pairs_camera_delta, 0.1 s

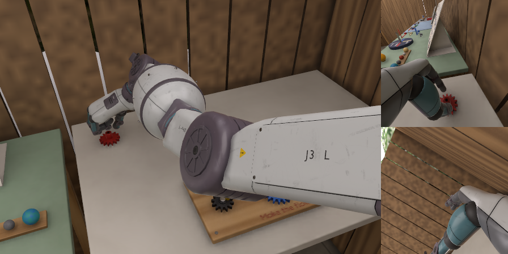R 475 -194 745, -99 -14 6, 13 -66 74, 119, tips 21 -14 152, 30 130 154, 6 130 155. L -251 1 1002, -16 52 84, 88 -32 36, 18, tips 21 -31 153, 23 -85 155, 8 -54 92. Camera 667, -2 -79 -62

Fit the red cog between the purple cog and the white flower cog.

R: position x=+0 y=+0 z=+0 thumb thumb_x=+0 thumb_y=+0 thumb_z=+0 index index_x=+0 index_y=+0 index_z=+0 middle middle_x=+0 middle_y=+0 middle_z=+0 | L: position x=-1 y=+5 z=+4 rotation rx=+0.0 ry=-0.4 rz=-0.3 grip=-1 thumb thumb_x=+0 thumb_y=+0 thumb_z=+0 index index_x=+0 index_y=+0 index_z=+0 middle middle_x=+0 middle_y=+0 middle_z=+0
